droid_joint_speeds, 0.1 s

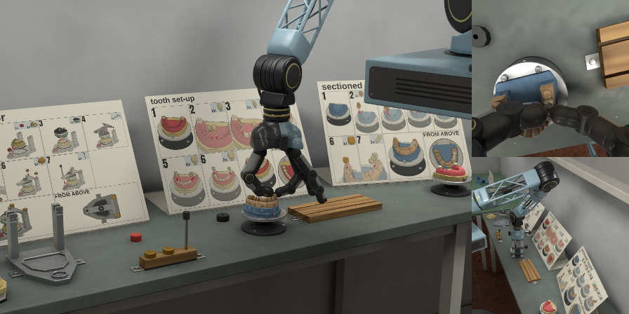R joints 28 65 44 130 -100 40 -142, 497 97 76, 0 0 -100, -53 -85 0, 3, tips 0 -16 158, 30 100 174, 0 10 160, -30 102 173. Torso joints 713. Camera -631 1381 600, 68 -69 -25, -71 -70 1

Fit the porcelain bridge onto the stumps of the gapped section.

[0.00, 0.00, 0.00, 0.00, 0.00, 0.00, 0.00, 0.97, 0.000, -0.010, 0.001, 0.000, 0.000, 0.000, 0.000, 0.015, 0.005, 0.000, 0.000, 0.000, 0.000]
